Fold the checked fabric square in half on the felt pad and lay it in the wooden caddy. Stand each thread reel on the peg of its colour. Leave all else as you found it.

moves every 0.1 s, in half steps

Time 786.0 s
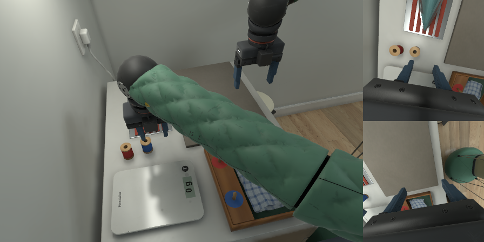C545 R545609389500600500599500517090e598582500 L473623356498598517599499516049e572566267

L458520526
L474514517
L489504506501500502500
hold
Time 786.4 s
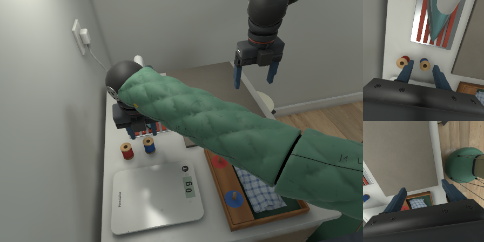C545 R545609389500600500599500517090e598582499 L464628361497598519599500517049e570565276

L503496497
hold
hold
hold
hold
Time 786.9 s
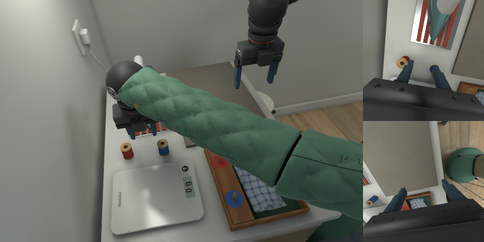C545 R545609389500600500599500517090e598582500 L464628361497598519599500517049e570565276

hold
hold
L515496493e497496505
L529496491
L544494486
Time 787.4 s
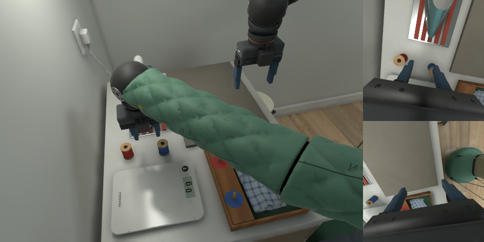C545 R545609389500600500599500517090e598582499 L467627360496598519599500517049e570565272

L556496484
L551498483
L535498491
L518498496
